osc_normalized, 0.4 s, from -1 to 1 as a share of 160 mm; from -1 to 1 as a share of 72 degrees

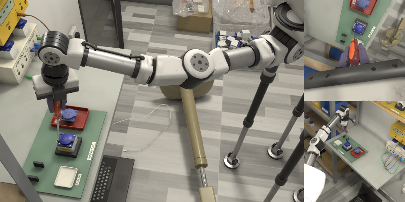R 966 5 259, 17 -1 -99, -98 -14 -17, 22. Base. Camera 883 662 1066, -18 -59 -79, -96 29 0

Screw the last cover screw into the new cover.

[0.004, 0.005, -0.035, 0.000, 0.000, 0.000, 0.99, 0.000, 0.000, 0.000]
